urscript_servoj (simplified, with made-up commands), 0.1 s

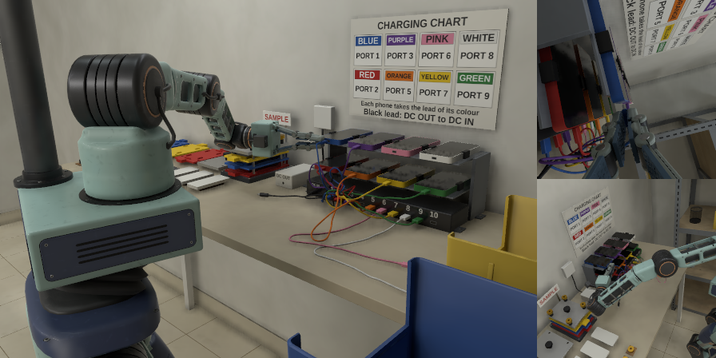R joints -51 91 8 31 -87 109 34, 587 302 157, 54 -84 1, 0 0 100, 6. Torso joints 399. Base. Camera -117 -689 417, 47 84 -28, 87 -50 -3
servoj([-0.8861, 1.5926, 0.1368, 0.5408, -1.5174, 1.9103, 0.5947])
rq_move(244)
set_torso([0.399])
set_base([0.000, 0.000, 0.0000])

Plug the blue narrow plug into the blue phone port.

servoj([-0.8866, 1.6137, 0.1303, 0.4963, -1.5234, 1.9054, 0.5682])
rq_move(255)
set_base([0.000, 0.000, -0.0001])
